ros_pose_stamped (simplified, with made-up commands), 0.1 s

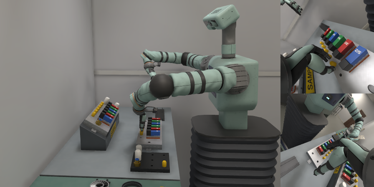R 377 -301 218, 0 0 -100, -28 96 0, 80, tips 13 -7 104, 18 86 105, 4 86 105. L 426 3 67, 3 -1 -100, 0 100 -1, 25, tips 13 -20 104, 18 -58 105, 3 -59 105. Base. Camera 344 1320 549, 7 -97 -22, -100 -7 0
right_pose: {position: {x: 0.3769, y: -0.3013, z: 0.2177}, orientation: {x: -0.143, y: 0.990, z: -0.001, w: 0.001}}
right_gripper: {position: 0.0800}
right_thumb: {thumb_x: 0.0132, thumb_y: -0.0067, thumb_z: 0.1041}
right_index: {index_x: 0.0181, index_y: 0.0858, index_z: 0.1054}
right_middle: {middle_x: 0.0038, middle_y: 0.0860, middle_z: 0.1055}
left_pose: {position: {x: 0.4261, y: 0.0027, z: 0.0670}, orientation: {x: -0.001, y: 1.000, z: -0.003, w: 0.014}}
left_gripper: {position: 0.0253}
left_thumb: {thumb_x: 0.0129, thumb_y: -0.0204, thumb_z: 0.1044}
left_index: {index_x: 0.0182, index_y: -0.0577, index_z: 0.1048}
left_middle: {middle_x: 0.0034, middle_y: -0.0588, middle_z: 0.1055}
base: {forward: 0.0000, left: 0.0000, turn_left: 0.000}

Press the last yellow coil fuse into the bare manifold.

right_pose: {position: {x: 0.3765, y: -0.3009, z: 0.2181}, orientation: {x: -0.143, y: 0.990, z: -0.002, w: 0.001}}
right_thumb: {thumb_x: 0.0132, thumb_y: -0.0073, thumb_z: 0.1043}
right_index: {index_x: 0.0182, index_y: 0.0859, index_z: 0.1057}
right_middle: {middle_x: 0.0037, middle_y: 0.0859, middle_z: 0.1055}
left_pose: {position: {x: 0.4140, y: 0.0364, z: 0.0896}, orientation: {x: 0.000, y: 1.000, z: -0.003, w: 0.013}}
left_gripper: {position: 0.0250}
left_thumb: {thumb_x: 0.0131, thumb_y: -0.0208, thumb_z: 0.1048}
left_index: {index_x: 0.0181, index_y: -0.0580, index_z: 0.1048}
left_middle: {middle_x: 0.0037, middle_y: -0.0591, middle_z: 0.1057}
base: {forward: 0.0000, left: -0.0002, turn_left: 0.000}
